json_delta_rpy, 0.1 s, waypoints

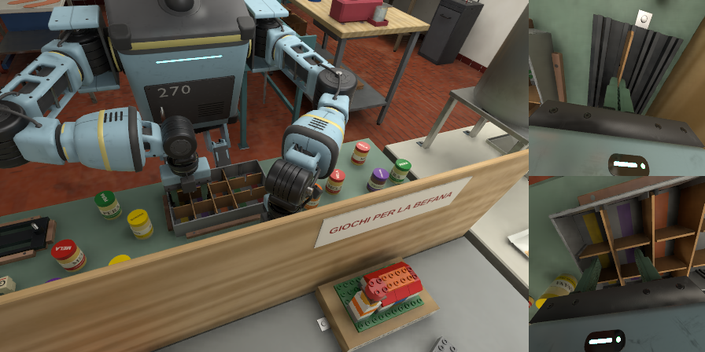R 408 -77 35, 0 0 -100, 0 100 0, 60. L 605 90 42, 0 -1 -100, 100 0 0, 1. Base. Camera 917 -95 631, -64 28 -72, 35 94 6

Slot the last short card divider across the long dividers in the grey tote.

{"right": {"position": {"x": 0.0, "y": 0.0, "z": 2.0}, "rotation": {"roll": 0.1, "pitch": -0.1, "yaw": -0.1}}, "left": {"position": {"x": 0.0, "y": 0.0, "z": 3.0}, "grip": 0.00}, "base": {"forward": 0.3, "left": -0.4, "turn_left": 0.0}}
